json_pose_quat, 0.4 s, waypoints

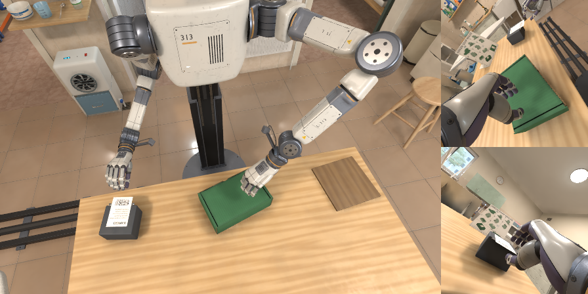R 312 -384 893, 81 -15 -57, 56 -11 82, 31, tips 15 24 124, 21 70 125, 4 70 125, -12 70 122, -27 73 109. L 425 103 932, 0 0 -100, -28 96 0, 36, tips 15 -22 124, 21 -73 125, 4 -73 126, -13 -73 122, -28 -75 109. Base. Camera 804 -64 1762, -56 8 -82, 19 98 -4
{"right": {"position": [0.312, -0.384, 0.893], "rotation": [0.355, 0.684, 0.564, 0.296], "gripper": 0.031, "thumb": [0.015, 0.024, 0.124], "index": [0.021, 0.070, 0.125], "middle": [0.004, 0.070, 0.125], "ring": [-0.012, 0.070, 0.122], "little": [-0.027, 0.073, 0.109]}, "left": {"position": [0.425, 0.103, 0.932], "rotation": [0.002, -0.140, 0.990, -0.002], "gripper": 0.036, "thumb": [0.015, -0.022, 0.124], "index": [0.021, -0.073, 0.125], "middle": [0.004, -0.073, 0.126], "ring": [-0.013, -0.073, 0.122], "little": [-0.028, -0.075, 0.109]}, "base": [0.000, 0.000, 0.000]}

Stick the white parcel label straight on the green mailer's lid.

{"right": {"position": [0.357, -0.390, 0.877], "thumb": [0.015, 0.024, 0.125]}, "left": {"position": [0.425, 0.103, 0.933], "gripper": 0.037, "thumb": [0.015, -0.021, 0.124], "index": [0.021, -0.073, 0.126], "little": [-0.028, -0.076, 0.109]}}
